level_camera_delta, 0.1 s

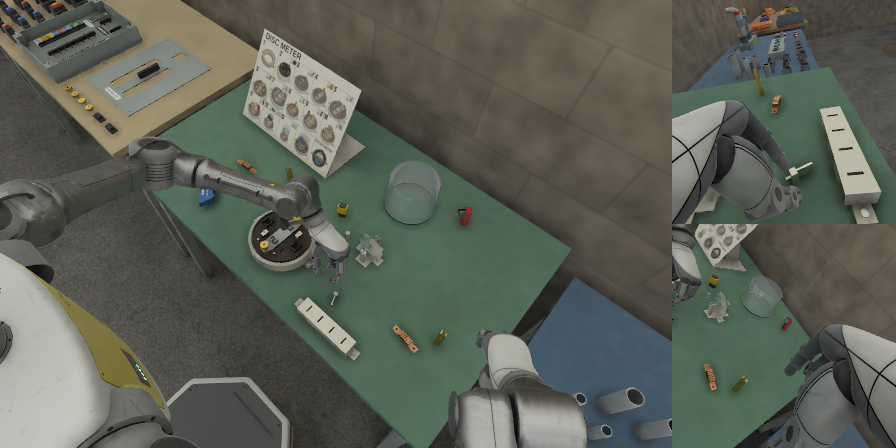R 251 732 169, 0 100 0, 23 0 97, 54, tips 11 2 134, 16 99 135, 7 47 80, -11 43 71. L -20 974 460, -15 92 -37, -89 4 45, 10, tips 15 -32 134, 17 -69 135, 7 -47 80, -11 -44 71. Base. Camera 1044, 0 84 54, 100 -1 0

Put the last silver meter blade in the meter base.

R500500500500500500501t500500500i500500500m500500500r500500499 L516511499488491505499t500500500i500500500m500500500r500501500 B500500500
